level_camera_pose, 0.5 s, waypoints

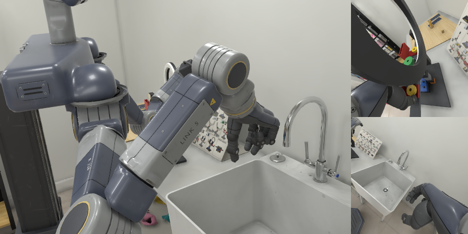R 112 334 655, -11 98 13, 76 0 65, 35, tips 15 22 124, 23 71 126, 7 72 126, -10 41 66, -22 39 60. L -77 586 1555, -3 100 -4, 74 -1 -67, 25, tips 14 -27 125, 24 -67 125, 7 -67 126, -10 -40 66, -21 -39 59. Base. Camera 828, -3 36 93, 100 8 0
R528583414489598513576500565035t500500500i500500500m500500500r500500500l500500500 L481646639497600496574499433025t500500500i500500500m500500500r500500500l500500500 B500500500

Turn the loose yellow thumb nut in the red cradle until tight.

Rr500500499 L481646639496600497543500410008t501492497i500503499m500502499r500500495l501499496
